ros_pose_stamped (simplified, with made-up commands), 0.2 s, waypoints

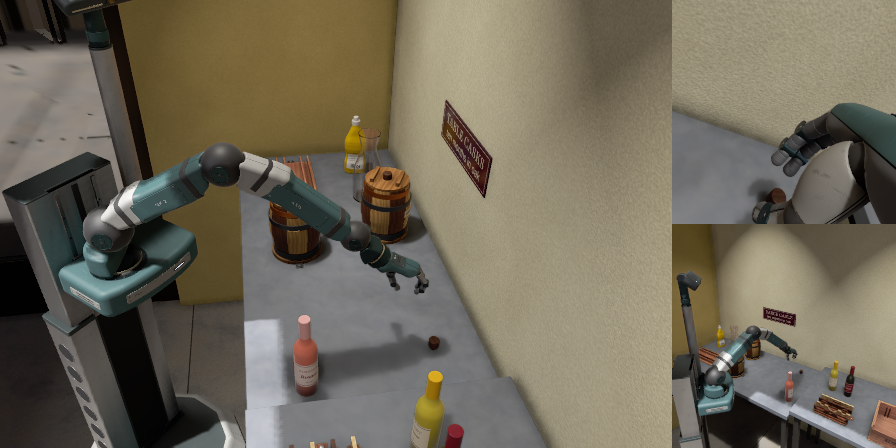R 657 427 164, 3 21 -98, 93 36 11, 37, tips 16 22 124, 24 75 125, 7 74 124. Base. Camera 1109 -609 1169, -44 68 -58, 83 55 1
pose: {position: {x: 0.6570, y: 0.4267, z: 0.1642}, orientation: {x: -0.556, y: -0.824, z: -0.098, w: 0.047}}
gripper: {position: 0.0372}
thumb: {thumb_x: 0.0155, thumb_y: 0.0223, thumb_z: 0.1240}
index: {index_x: 0.0237, index_y: 0.0746, index_z: 0.1251}
middle: {middle_x: 0.0066, middle_y: 0.0744, middle_z: 0.1244}
base: {forward: 0.0000, left: 0.0000, turn_left: 0.000}

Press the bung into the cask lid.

pose: {position: {x: 0.7221, y: 0.4098, z: 0.0942}, orientation: {x: -0.639, y: -0.747, z: -0.158, w: 0.094}}
gripper: {position: 0.0439}
thumb: {thumb_x: 0.0155, thumb_y: 0.0173, thumb_z: 0.1246}
index: {index_x: 0.0235, index_y: 0.0766, index_z: 0.1258}
middle: {middle_x: 0.0067, middle_y: 0.0761, middle_z: 0.1256}
